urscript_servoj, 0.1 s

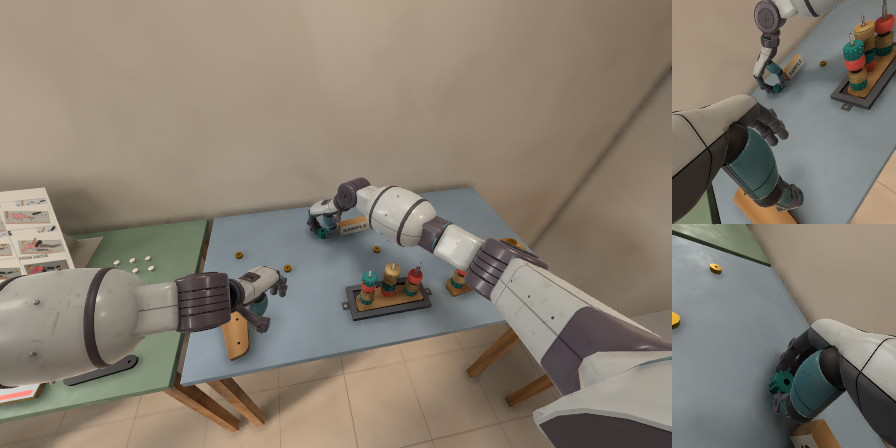R joints 60 31 -55 69 63 -49 -16, 827 -164 805, 0 0 -100, 77 64 0, 30, tips 21 32 153, 33 83 154, 8 83 154. L joints 87 49 -106 131 28 -59 71, 499 48 918, 0 0 -100, -87 50 0, 79, tips 21 -8 154, 34 -108 155, 9 -107 155. Torso joints 545. Camera 138 -22 1527, 69 -19 -70, -27 -96 0
servoj([1.0392, 0.5415, -0.9543, 1.1978, 1.1037, -0.8591, -0.2781]) # right
rq_move(190) # right
set_thumb([0.021, 0.032, 0.153]) # right
set_index([0.033, 0.083, 0.154]) # right
set_middle([0.008, 0.083, 0.154]) # right
servoj([1.5147, 0.8508, -1.8460, 2.2793, 0.4884, -1.0356, 1.2326]) # left
rq_move(85) # left
set_thumb([0.021, -0.008, 0.154]) # left
set_index([0.034, -0.108, 0.155]) # left
set_middle([0.009, -0.107, 0.155]) # left
set_torso([0.545])

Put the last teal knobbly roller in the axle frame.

rq_move(223) # right
set_thumb([0.023, 0.056, 0.146]) # right
set_index([0.032, 0.071, 0.151]) # right
set_middle([0.008, 0.070, 0.150]) # right
set_middle([0.009, -0.108, 0.155]) # left
